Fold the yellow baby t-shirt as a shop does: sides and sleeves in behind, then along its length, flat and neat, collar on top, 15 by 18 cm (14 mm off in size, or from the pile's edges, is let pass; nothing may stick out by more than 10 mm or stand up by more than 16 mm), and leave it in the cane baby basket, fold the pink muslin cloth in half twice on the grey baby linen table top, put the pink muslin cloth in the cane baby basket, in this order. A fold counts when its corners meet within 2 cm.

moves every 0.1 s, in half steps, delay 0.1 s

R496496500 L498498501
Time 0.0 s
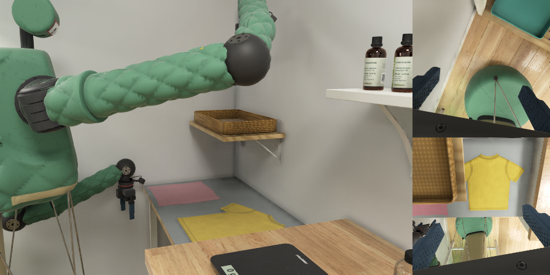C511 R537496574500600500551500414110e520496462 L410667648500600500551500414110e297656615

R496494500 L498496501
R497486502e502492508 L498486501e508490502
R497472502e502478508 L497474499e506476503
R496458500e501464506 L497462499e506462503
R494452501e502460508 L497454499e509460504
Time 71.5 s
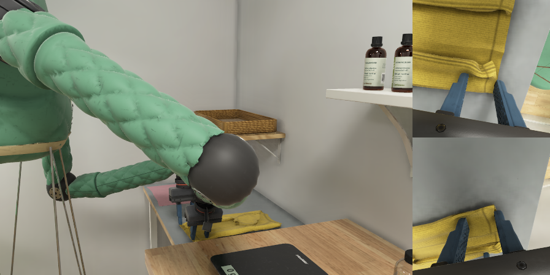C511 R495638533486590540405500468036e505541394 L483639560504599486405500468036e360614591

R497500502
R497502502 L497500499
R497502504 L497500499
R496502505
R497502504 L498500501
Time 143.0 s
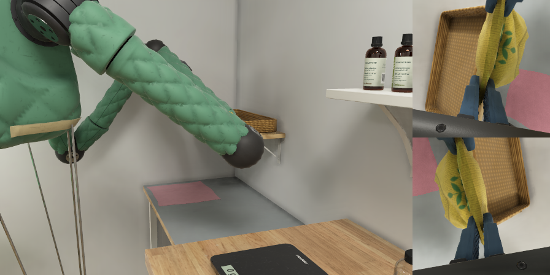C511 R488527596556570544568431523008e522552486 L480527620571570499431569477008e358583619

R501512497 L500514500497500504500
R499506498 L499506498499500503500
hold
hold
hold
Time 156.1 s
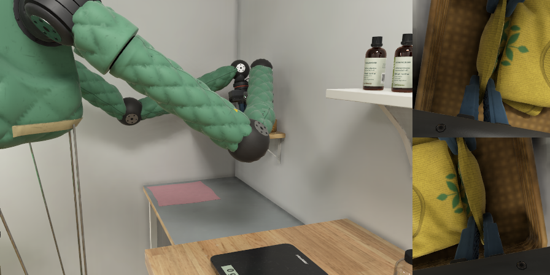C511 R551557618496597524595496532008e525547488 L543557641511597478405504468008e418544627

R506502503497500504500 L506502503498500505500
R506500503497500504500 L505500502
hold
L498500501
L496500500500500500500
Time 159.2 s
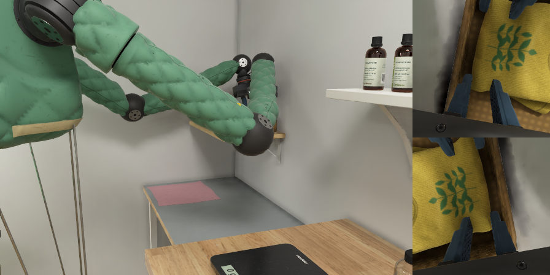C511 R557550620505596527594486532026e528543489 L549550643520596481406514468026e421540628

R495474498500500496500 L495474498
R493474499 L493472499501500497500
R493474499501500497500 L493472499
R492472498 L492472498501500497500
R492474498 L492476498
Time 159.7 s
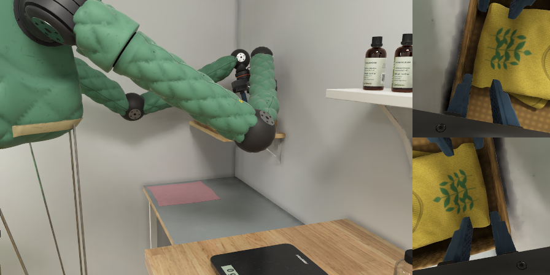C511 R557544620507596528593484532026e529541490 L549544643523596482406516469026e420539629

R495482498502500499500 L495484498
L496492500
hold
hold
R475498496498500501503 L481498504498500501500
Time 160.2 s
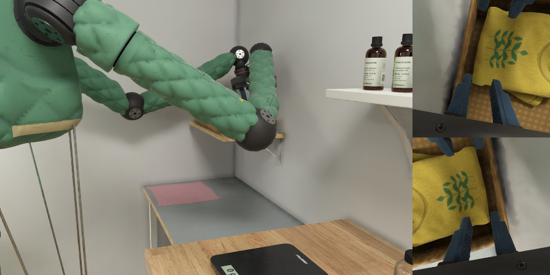C511 R556541619508595529593483531026e530540490 L548541643524596482407517469026e420539630

R451498491499500503494 L464500509499500503503
R432500485497500504500 L450502512498500505500
R428502483497500504495 L446504514498500505497e478500522
R426506482498500505495e492514498 L445508513497500506500e470492536
R426508482498500508495e507496487 L444512515497500506496e464486546
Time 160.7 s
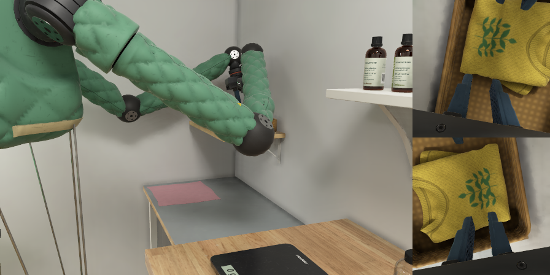C511 R545542617506596527594485532020e528544488 L540542645521596482406514468026e415542633

R428514483498500508495e506496490 L448516513498500508500e464484546
R435516486498500508495e496506497 L451520511498500508500e465482543
R443520489498500508500e497504499 L459524509497500506500e469480538
R454520492498500508495e507490496 L464526509497502506500e474478535
R462524494497500506500e503494498 L469530506497500506503e478476531
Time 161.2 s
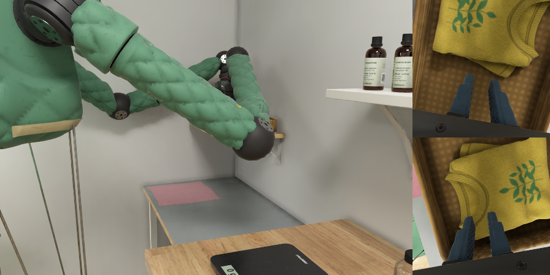C511 R528546613500597526595492532018e528545484 L528548648515597480406508468022e402540645

R467532494497500506497 L472534504497500506500e481478527
R473536497497500506496 L478534501497500506497e491490512
R480536497498500508496 L480534502e500502500
R499486503501500497497 L498500501500500500500
R504474503502500495497
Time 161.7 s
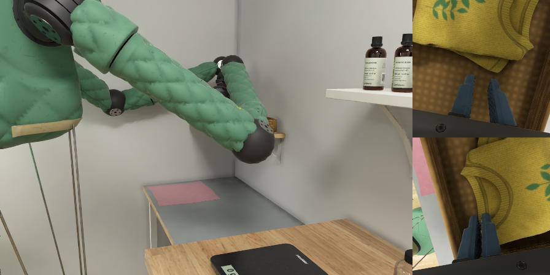C511 R521554611494597524595498531008e527547481 L523553648511597479405504468020e396537650

hold
hold
hold
L496496500
L494502501503500494500
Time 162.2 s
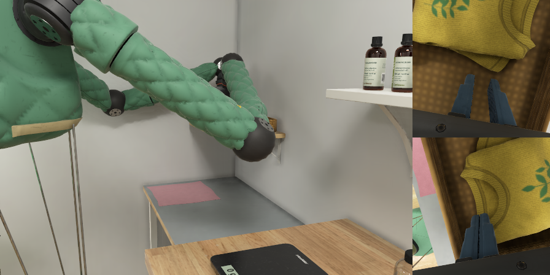C511 R522552612496597524595496531000e528545482 L523554649510597479405503468020e396537650

L488514502510498485500
L478524506515498478500
R493496504 L497496504499500498500
hold
L495500503500500500500
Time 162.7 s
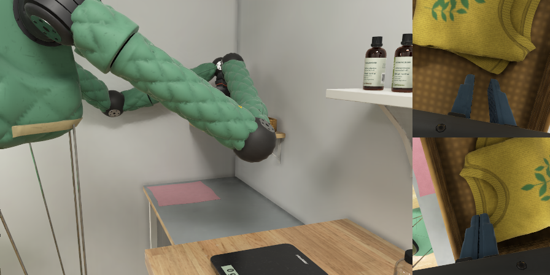C511 R522552612496597524595496531000e528545482 L524554648513597480405506469020e395538650

hold
L494498501
L496496500
Le521508481
Le525514475
Le525514475
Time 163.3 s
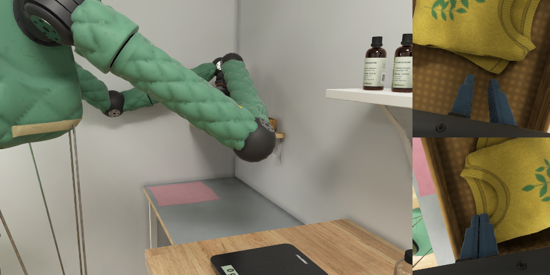C511 R522552612496597524595496531000e528545482 L523554648513597480405506468020e395539649

hold
hold
hold
hold
L496498500
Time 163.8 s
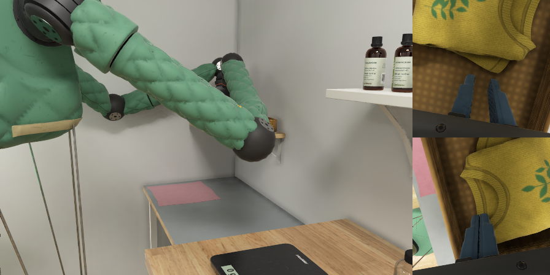C511 R522551612496597524595496531000e528545481 L523554648513597480405506469020e397542647

L492504502503500494500
L486514503510498485500
L480522505517498477500
L478520501517498477500
L482512501513500481500
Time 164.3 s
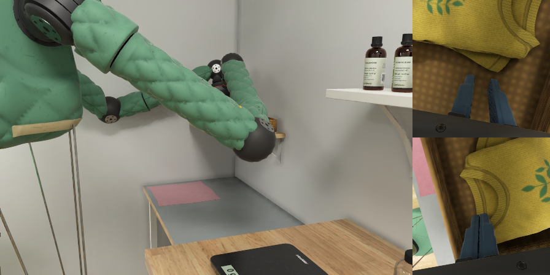C511 R522552612496597524595496531000e528545481 L522557648522597486407516468020e390546647

L501498502500500500500
hold
hold
hold
hold
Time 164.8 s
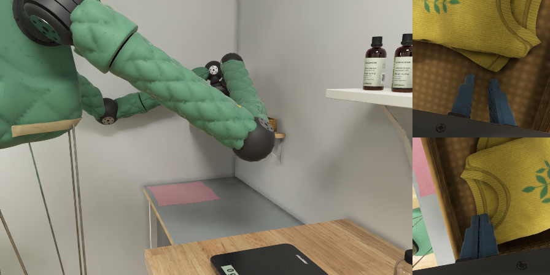C511 R522552612496597524595496531000e528545482 L521557648523596487407518469020e389546647

Le513502490
Le523520471
Le532536450
Le536542441
Le538538437
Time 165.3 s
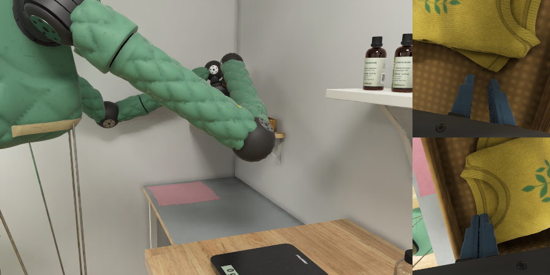C511 R522552612496597524595496531000e528545481 L521557648523596487407519469020e391551643

Le540534436
Le536526445
hold
hold
hold
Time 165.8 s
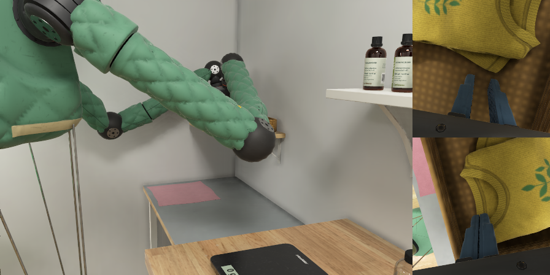C511 R522552612496597524595496531000e528545481 L522557648523596487407518469020e397560629

hold
hold
R496498500 L497498499499500498495
R495502498 L495498498501500497500
R493506499499500503500 L493500499503500496500
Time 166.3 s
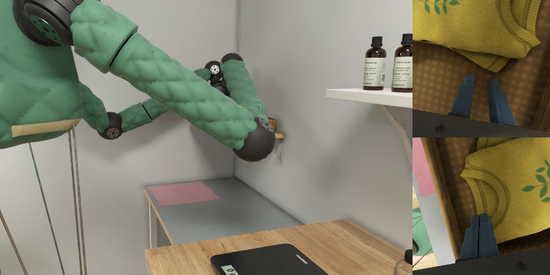C511 R522552612496597524595496531000e528545482 L522557648524596487407519469020e397560629

R493508499 L493500499504500495495
R491508500499500503500 L493502499504500495500
R491510500 L493502499503500494497
R491508500499500503500 L494502501
R493508499 L492502502503500496497
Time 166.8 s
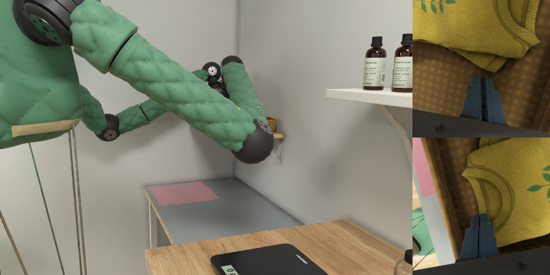C511 R521554612495597524595498531000e527547481 L521558648527596490408523469004e394562629

R494508501499500503500 L494504501503500496500
R494508501 L493506499
R493504499 L496506500
R495504498 L496504500
R497502499 L497504499
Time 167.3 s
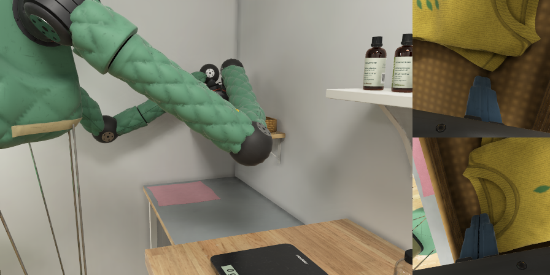C511 R520557612493597523595500531000e526548481 L520560648530595491408526470000e392563629

R497502499 L497506499
L497508499
R496500500 L497508499
R497496499 L496496500
hold
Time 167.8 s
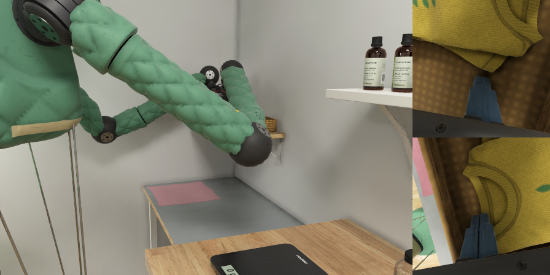C511 R520558612493597523595500531000e526548481 L520562648530595491408526470000e391564629

R498496501
L497498499
hold
hold
R496498500
R496500500498498501500 L499496498502500499500
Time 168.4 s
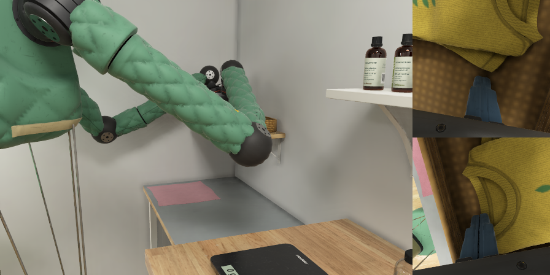C511 R520558612493597523595500531000e526548481 L520562648530595491408526470000e391564629

R497504499 L498496497
R498506501 L498496497
R497508499 L498496497
R496508500 L499496494
R497508499 L499496494
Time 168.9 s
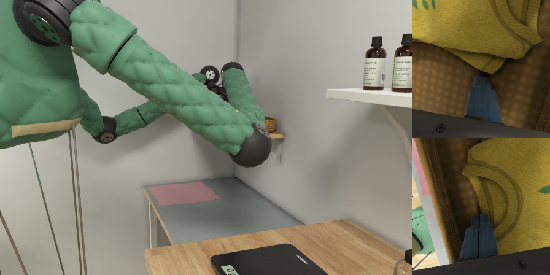C511 R520560612492597522595500532000e526549481 L520562647530595492408526470000e391564629

R498506501 L499498494
R497504499 L499496494
R496502500 L498496492
L498496492
L499498489
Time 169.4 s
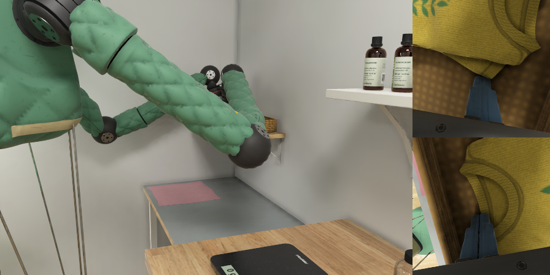C511 R520562612492597523595500532000e525549480 L521562646530595492408526470000e392564628

L499498489
L499498489
L500496488
L500496488
L500496488
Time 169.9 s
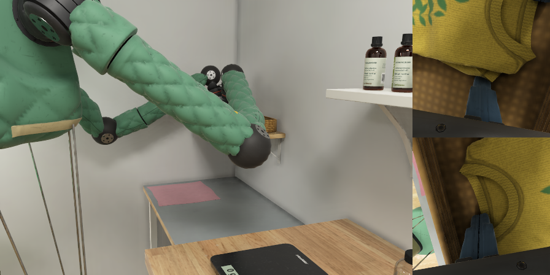C511 R520562612492597523595500532000e525549480 L521562643530595492408526470000e392565627

L499498489
L499498489
L499498489
L499496489
L499496489
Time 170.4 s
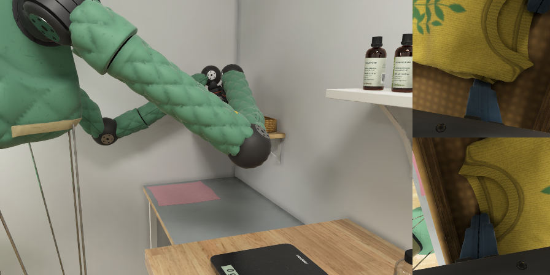C511 R520562612492597523595500532000e525549480 L522562640530595492408526470000e393565626

L498496492
L497498495
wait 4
L497496499
L499496498
hold
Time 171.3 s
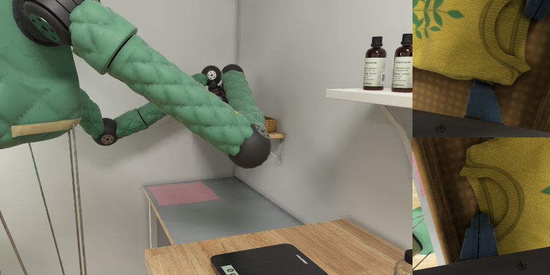C511 R520562612492597523595500532000e525549480 L522562639530595492408526470000e393566625

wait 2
L495496503
L493494508
R496496500 L492492511
R496494500 L495488512
R498492501 L498484508
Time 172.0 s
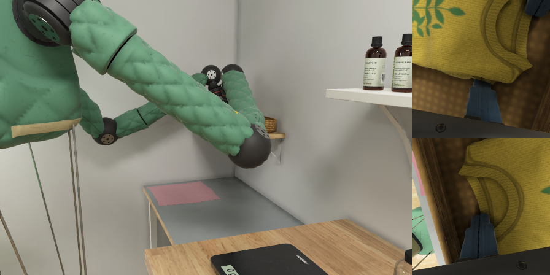C511 R520562612492597522595500532000e525549480 L522561640530595492408526470000e393565626

R500486500502500499506 L501480506500500500506
R508472502503500496500 L507470505
R518458504503500494507 L513460507500500500507
R531450506504500491500 L520456507
R538450506503500489504 L526456509500500500503
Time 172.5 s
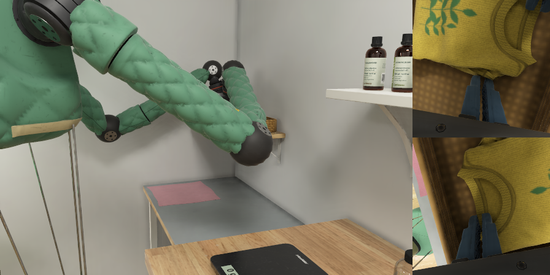C511 R523557613494597524595498532005e527547481 L524555642530595492408526470005e396562628

R543458508502500487500 L530462508499500498500
R547464510504500486500 L532468507499500498503e545470495
R553474512505500488500 L535476501496500497500e545472491
R558476513505500488500 L538478495495500496500e545472491
R558482513505500488500 L538482495495502496500
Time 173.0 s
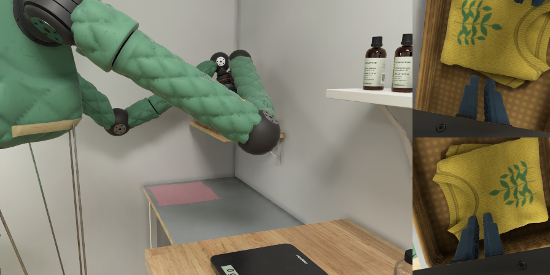C511 R535548615504596527594487532008e531540482 L533547643530595490408526470010e406555628

R556484514504500486504 L536484491495502496500
R552486514503502489500 L533488493495502496500
R544490512504500491500 L528490493495500496505
R523494508503500494500 L516494496
hold
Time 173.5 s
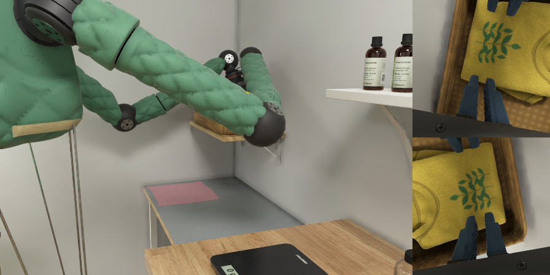C511 R550545618513595530592478531012e534535483 L542545642533593486409528469010e413550626

hold
L495496498500500500497
L496498500
hold
R497498499
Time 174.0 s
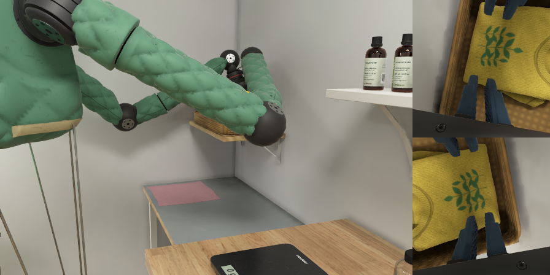C511 R551544619514594531592476531012e534535483 L543544641533593486409528469012e414550626

L497496499
hold
hold
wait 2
R496496497
hold
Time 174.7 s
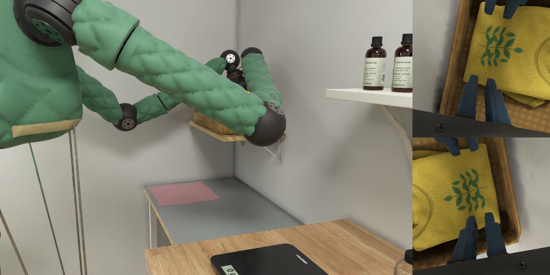C511 R551545618514594531592476531012e534535483 L543544641533593486409528469012e414550626

R497496499
hold
hold
R496498500499500503507 L497498499500500500508
R496502500498500505500 L496504497497500504500
R497506502499500507500 L497506495497502506500
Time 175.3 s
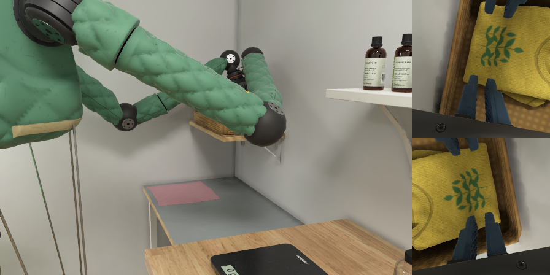C511 R551545618513594530592477531012e534535483 L543545641533593486409527469012e414550626

R497508502500500509513 L499508494495502507511
R497510502499500510500 L500508496496500505500
R497510499498500508500 L498508497496500505500
R496508500499500507500 L497506495496500505500
R496508500499500507503 L499506494496500505503
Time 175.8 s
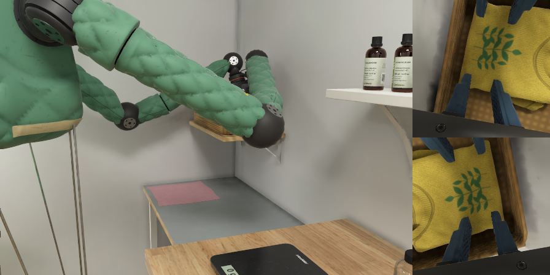C511 R551548619506595529594485531029e533536484 L544548640527594482407521469028e416549625

R497508502498500505500 L498508497496500505500
R498508501499500503500 L498508497
R497508502499500503500 L498508497499500503500
R496508500 L498510497
R496508500501498502500 L497508499499500503500
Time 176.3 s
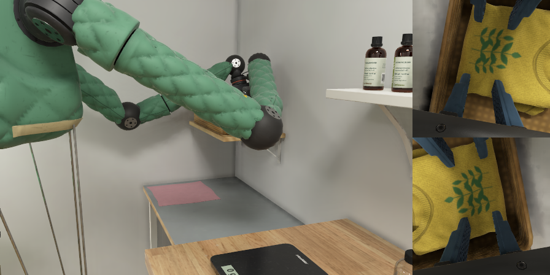C511 R551551619502596529594489532032e532538484 L544551639524595480407517468031e417549624

R496508500501498502500 L496510497
R496508500 L496508497
R497508502 L496508497
R497508502 L497506499
R497508502 L497508499
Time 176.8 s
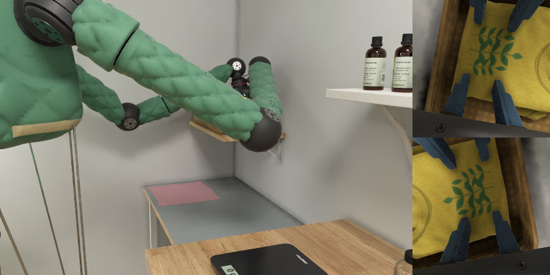C511 R551554619500596529594490532032e532539484 L544554639523595479406516468031e417549623

R496510500 L497508499
R496510500 L496508497
R497508499 L498508497
R497508499 L496508497
R496510500 L497508499
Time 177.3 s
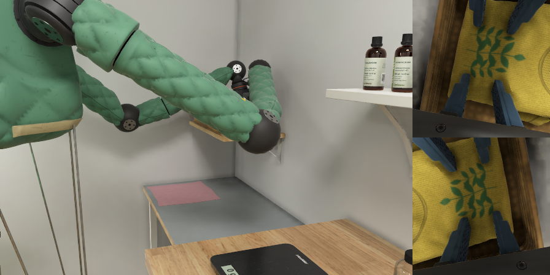C511 R551557619500596529594490532032e531540483 L545557638523595479406516468031e416550623

R496510500 L497508499
R496508500 L497508499
hold
hold
R497496499 L497496499
hold
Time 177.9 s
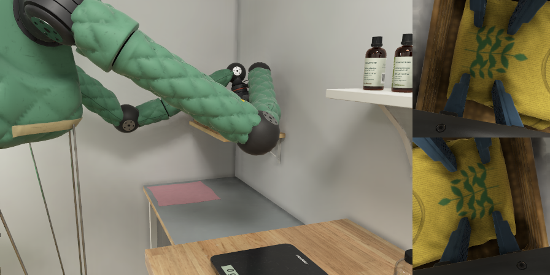C511 R551559619500596529594490532032e531541483 L545559638523595479406516468031e416551622

hold
hold
R496498500
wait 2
R497496502
R497492502 L496492500500500496500
R497486499 L496484500501500493500
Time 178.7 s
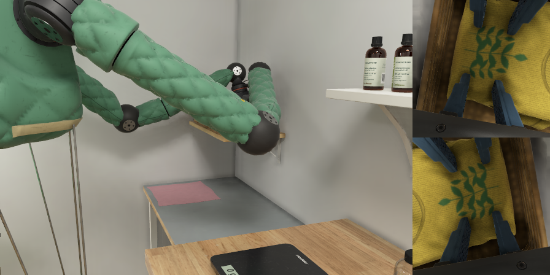C511 R551559619500596529594490532032e531541483 L545559638523595479406516468031e416551622

R496476500 L494474501504502491500
R495466498500500500497 L492464502503500489500
R492460498 L487460505501500490500
R492460498 L482460508499496494504
R490468499 L480466509492488498500
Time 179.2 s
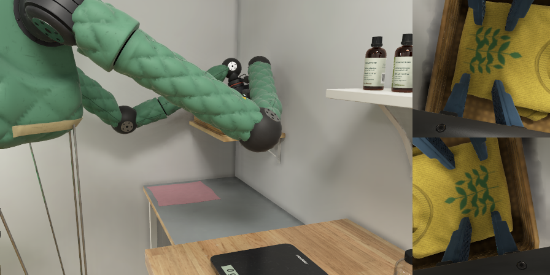C511 R550552619500596529594490532029e532539484 L543552639531593481408524469031e413552623

R487482498 L480478509483480503500
R487490498 L483488507480476505500
R487492498501502502496 L485490506480474505500
R486492499499502503500 L485492506480472505500
R483494498 L483492507481472506500
